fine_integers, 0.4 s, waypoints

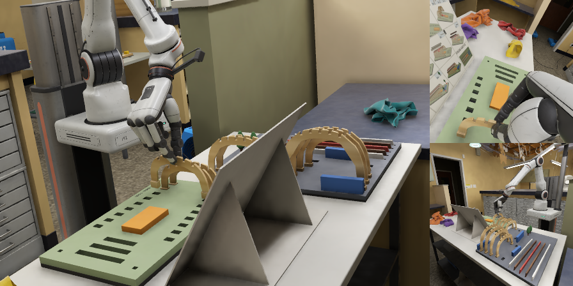R 567 -208 144, 24 11 -96, 6 -99 -10, 0, tips 22 56 176, 23 76 178, 9 64 89, -14 61 79, -31 59 72. Base. Camera 1502 -1082 575, -64 70 -31, 76 65 -10
56710,-20800,14444,-30083,-781,-3740,0,2153,5569,17603,2322,7598,17809,905,6440,8912,-1412,6069,7930,-3084,5907,7203,0,0,0

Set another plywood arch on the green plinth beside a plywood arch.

56727,-20819,13946,-30094,-796,-3762,29,2330,7334,17034,2642,5787,17109,900,6378,8918,-1453,6046,7936,-3016,5886,7259,-7,-4,0
